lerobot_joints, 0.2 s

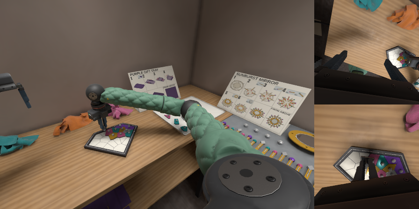R joints 63 52 -58 106 -104 103 40, 762 -317 63, 0 0 -100, 13 -99 0, 11. L joints 105 25 -89 93 -77 96 -112, 788 -9 295, 0 0 -100, 0 -100 0, 110. Torso joints 546. Base. Camera 125 -69 551, 59 -64 -49, -74 -68 1
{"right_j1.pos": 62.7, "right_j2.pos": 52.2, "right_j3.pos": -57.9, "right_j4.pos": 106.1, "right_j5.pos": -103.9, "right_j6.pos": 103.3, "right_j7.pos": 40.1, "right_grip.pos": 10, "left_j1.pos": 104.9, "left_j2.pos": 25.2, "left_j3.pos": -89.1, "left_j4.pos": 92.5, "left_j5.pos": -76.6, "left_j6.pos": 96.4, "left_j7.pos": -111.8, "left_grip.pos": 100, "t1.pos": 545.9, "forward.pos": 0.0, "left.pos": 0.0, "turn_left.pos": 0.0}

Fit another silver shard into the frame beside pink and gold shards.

{"right_j1.pos": 62.5, "right_j2.pos": 51.3, "right_j3.pos": -58.4, "right_j4.pos": 105.8, "right_j5.pos": -104.4, "right_j6.pos": 103.0, "right_j7.pos": 39.1, "right_grip.pos": 0, "left_j1.pos": 104.9, "left_j2.pos": 25.2, "left_j3.pos": -89.1, "left_j4.pos": 92.5, "left_j5.pos": -76.6, "left_j6.pos": 96.3, "left_j7.pos": -111.8, "left_grip.pos": 100, "t1.pos": 546.0, "forward.pos": 0.1, "left.pos": 0.0, "turn_left.pos": 0.0}
